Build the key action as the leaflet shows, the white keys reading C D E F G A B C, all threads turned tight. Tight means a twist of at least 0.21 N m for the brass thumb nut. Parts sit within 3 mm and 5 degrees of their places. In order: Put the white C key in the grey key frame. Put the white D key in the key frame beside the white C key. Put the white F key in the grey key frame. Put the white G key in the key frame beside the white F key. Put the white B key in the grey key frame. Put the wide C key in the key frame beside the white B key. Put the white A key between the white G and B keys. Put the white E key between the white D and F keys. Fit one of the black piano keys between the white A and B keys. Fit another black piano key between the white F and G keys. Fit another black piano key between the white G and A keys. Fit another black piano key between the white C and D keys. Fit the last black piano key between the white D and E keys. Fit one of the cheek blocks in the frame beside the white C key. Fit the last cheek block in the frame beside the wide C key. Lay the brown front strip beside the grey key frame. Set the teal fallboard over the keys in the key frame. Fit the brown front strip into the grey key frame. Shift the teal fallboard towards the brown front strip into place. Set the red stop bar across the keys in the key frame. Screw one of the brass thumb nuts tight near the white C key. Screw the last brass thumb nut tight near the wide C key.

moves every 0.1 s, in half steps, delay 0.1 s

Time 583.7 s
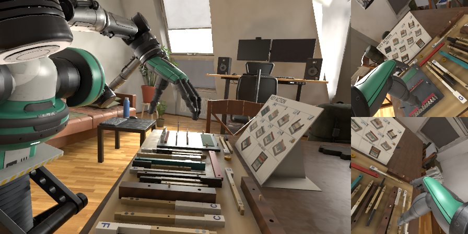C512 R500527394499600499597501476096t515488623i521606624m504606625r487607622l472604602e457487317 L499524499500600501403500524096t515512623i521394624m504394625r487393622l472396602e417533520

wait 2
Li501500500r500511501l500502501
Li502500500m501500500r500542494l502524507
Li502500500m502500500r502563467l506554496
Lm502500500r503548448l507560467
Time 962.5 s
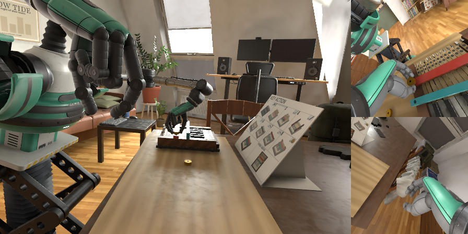C512 R479513323500600500599500487022t515528624i524565625m506565625r490540566l478539559e388511302 L506564497500600501599500511023t515471624i524435625m506433626r490458556l478459551e463511538

L498500501500426500500t500502500i500497500m500498500
L497500500500404500500t500503500i500497500m500497500
L496500501499390498500e430494548
L496498501499384498500t500502500m500500499r500500503l500500502
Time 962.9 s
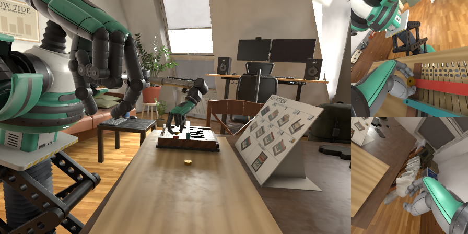C512 R479513323500600500599500487022t515528624i524565625m506565625r490540566l478539559e388511302 L505564497500600501579500561029t514474624i524431625m506430626r490458556l478459551e457512544

L498498501499380498500m500501500r500501504l500501503
L497500500497380500500m500501500r500503504l501502506
L500498500499380498500t501501500r500501505l500501503
L497500500499382498500r500500504
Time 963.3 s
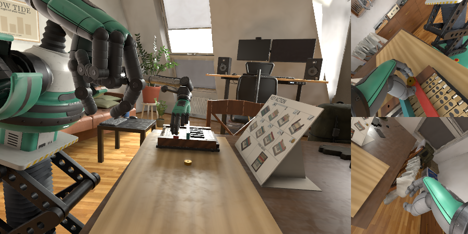C512 R479513323500600500599500487022t515528624i524565625m506565625r490540566l478539559e388510302 L505564497499600501510499600030t514475624i524431625m506430625r490460561l479460555e439510553

L499498498499386498500r500499503l500500502
L497498497499390498500r500500502e421492513
L499498496499396498500r500500502
L499500496500404497500l500500502
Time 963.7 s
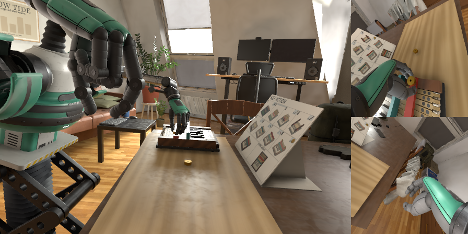C512 R479513323500600500599500487022t515528624i524565625m506565625r490540566l478539559e388510302 L505564497499600501436499577030t515476624i524431625m506430625r490459565l478460558e421508557

L497500497502408499500
L497500497502408499500
L500500497502404499500l501501501
L502500499502398499500
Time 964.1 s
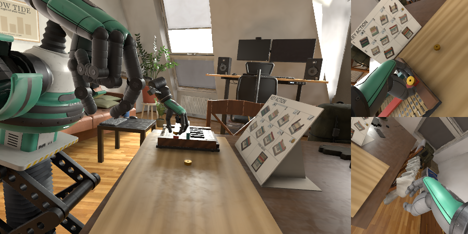C512 R479513323500600500599500487022t515528624i524565625m506565625r490540566l478539559e388511302 L505565497499600500403499523030t515476624i524431625m506430625r490459566l478460559e416507557

L502498499502390499500
L502498499502396499500
L502498499504414499500
L501500502503446500500e565508480
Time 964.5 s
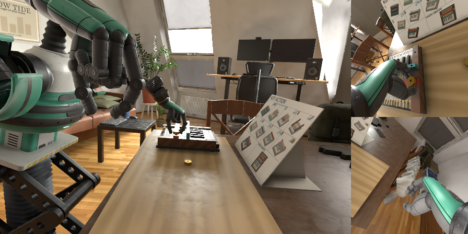C512 R479513323500600500599500487022t515528624i524565625m506565625r490540566l478539559e388511302 L505564496500600499411500454030t515476624i524431625m506430625r490459566l479461560e430510555

L500500500
hold
hold
hold
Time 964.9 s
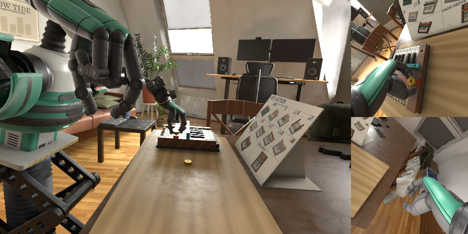C512 R479513323500600500599500487022t515528624i524565625m506565625r490540566l478539559e388510302 L505564496500600500420500440030t515476624i524431625m506430625r490459566l479461560e438511553

L500500500501504502500t500495500i500505500m500505500
L499500498501512502500
L499500498500528500500t500495500i500506500m500505500
L499502498500546500500t500495500i500501500m500506500
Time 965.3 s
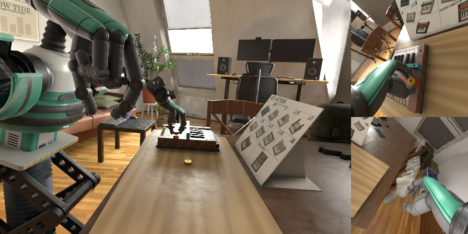C512 R479513323500600500599500487022t515528624i524565625m506565625r490540566l478539559e388510302 L505564496499600501417500445023t515472625i524434626m506434626r490459566l479461560e438511553

L499502498500572500500t500498499i499503499m500502499
L499502498498594501500t500494498i499505498m500503498r500500499l500499498
L497502500497602500500t500490497i499507498m500504498r500500497l501500497
L497500500497602500500t501489497m500505498l501500497
